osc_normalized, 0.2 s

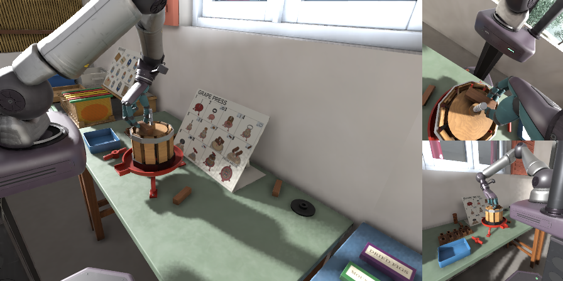R 366 112 219, 14 -13 -98, -99 -6 -13, 18, tips 16 31 124, 24 63 125, 6 64 125, -10 43 56, -22 42 51. Base. Camera 64 -661 569, 56 69 -46, 79 -61 5

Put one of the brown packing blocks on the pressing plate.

[-0.003, 0.003, -0.015, -0.006, 0.008, -0.014, 0.55, -0.001, -0.046, 0.008, 0.001, 0.033, 0.006, 0.001, 0.033, 0.007, 0.000, 0.000, 0.000, 0.000, 0.000, 0.000, 0.000, 0.000, 0.000]
